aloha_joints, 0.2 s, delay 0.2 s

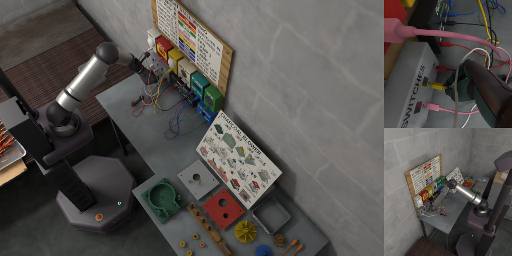R joints -7 63 22 86 94 -49 19, 657 117 42, 64 20 -74, -10 -94 -34, 0, tips 8 44 123, 17 49 124, 6 44 66, -10 41 59, -22 41 52. Torso joints 754. Base. Camera 27 -1000 1634, 32 39 -87, 79 -61 1
[-0.117, 1.108, 0.380, 1.495, 1.633, -0.847, 0.340, 0.00, 0.008, 0.044, 0.123, 0.017, 0.049, 0.124, 0.006, 0.044, 0.066, -0.010, 0.041, 0.059, -0.022, 0.041, 0.052, 0.754, 0.000, 0.000, 0.000]

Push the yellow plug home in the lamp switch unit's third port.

[-0.139, 1.022, 0.378, 1.621, 1.582, -0.850, 0.368, 0.11, 0.015, 0.029, 0.124, 0.015, 0.063, 0.126, 0.006, 0.044, 0.075, -0.010, 0.040, 0.064, -0.021, 0.040, 0.058, 0.754, 0.000, 0.000, 0.000]
